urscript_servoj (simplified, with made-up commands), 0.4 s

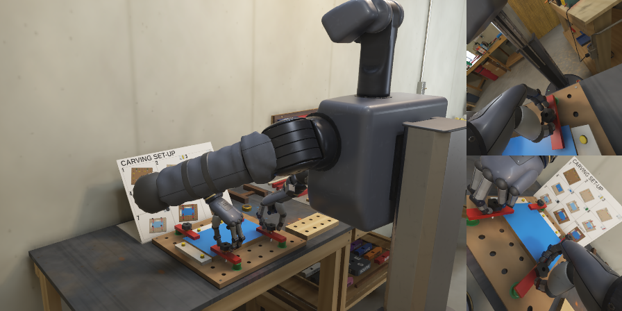R joints 27 28 -59 122 16 -79 39, 414 -27 56, 0 0 -100, 87 49 0, 32, tips 15 24 124, 24 70 125, 6 71 125, -10 42 56, -22 42 51. L joints 60 42 -81 96 102 -92 -107, 389 169 57, 0 1 -100, 93 36 0, 33, tips 16 -22 124, 24 -70 125, 7 -70 125, -10 -43 56, -22 -42 51. Torso joints 791. Base. Camera -507 762 628, 79 -55 -26, -57 -82 0
right: servoj([0.4693, 0.4936, -1.0308, 2.1350, 0.2809, -1.3841, 0.6766])
right: rq_move(170)
right: set_thumb([0.015, 0.024, 0.124])
right: set_index([0.024, 0.070, 0.125])
right: set_middle([0.006, 0.071, 0.125])
right: set_ring([-0.010, 0.042, 0.056])
right: set_little([-0.022, 0.042, 0.051])
left: servoj([1.0535, 0.7265, -1.4114, 1.6708, 1.7868, -1.6051, -1.8639])
left: rq_move(166)
left: set_thumb([0.016, -0.022, 0.124])
left: set_index([0.024, -0.070, 0.125])
left: set_middle([0.007, -0.070, 0.125])
left: set_ring([-0.010, -0.043, 0.056])
left: set_little([-0.022, -0.042, 0.051])
set_torso([0.791])
set_base([0.000, 0.000, 0.0000])

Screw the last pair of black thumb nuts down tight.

right: servoj([0.7340, 0.6332, -1.1464, 1.9456, 1.0875, -1.0454, -0.2808])
right: rq_move(164)
right: set_thumb([0.015, 0.022, 0.124])
right: set_index([0.024, 0.071, 0.125])
right: set_ring([-0.010, 0.042, 0.059])
right: set_little([-0.021, 0.040, 0.053])
left: servoj([0.8899, 0.9797, -1.2830, 1.8813, 1.7323, -1.1143, -1.2069])
left: rq_move(165)
left: set_thumb([0.017, -0.023, 0.124])
left: set_middle([0.007, -0.072, 0.125])
left: set_ring([-0.011, -0.042, 0.056])
left: set_little([-0.021, -0.041, 0.051])
set_base([0.000, 0.000, 0.0001])
